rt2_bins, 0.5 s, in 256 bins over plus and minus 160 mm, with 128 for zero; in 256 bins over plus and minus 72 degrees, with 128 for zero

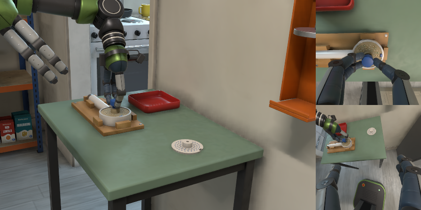R 404 -55 1105, 57 29 -77, 31 -94 -13, 126, tips 0 -75 146, 12 74 147, -12 74 147. L 573 215 922, -1 1 -100, 18 -98 -1, 18, tips 0 18 144, 12 -17 146, -12 -17 146. Base. Camera 440 -747 1256, 24 91 -33, 97 -24 3

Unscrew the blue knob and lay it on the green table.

0 128 128 128 128 128 128 0 128 128 128 128 128 128 128 128 128 129 128 128 128 127 215 246 128 138 133 128 119 132 128 120 131 128 128 128
